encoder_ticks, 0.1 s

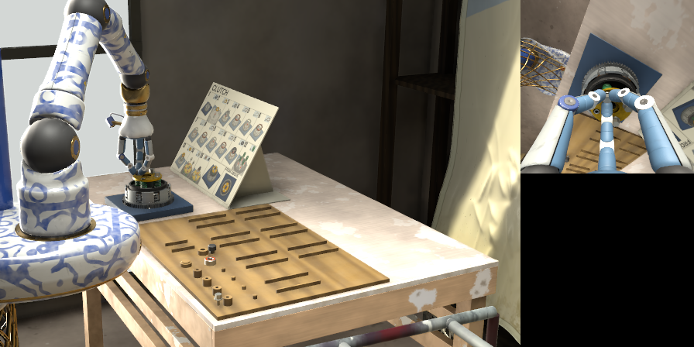R joints -70 40 -3 90 3 50 50, 253 482 108, -1 1 -100, 96 27 0, 7, tips 0 -11 147, 10 5 146, -11 6 147. Torso joints 532. Base. Camera 144 -1590 708, 20 94 -29, 98 -21 1
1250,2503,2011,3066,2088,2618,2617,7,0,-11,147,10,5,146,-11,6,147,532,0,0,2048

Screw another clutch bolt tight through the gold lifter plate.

1188,2507,1921,3069,2160,2619,2871,0,0,-3,143,-1,1,140,0,-2,141,532,0,0,2048
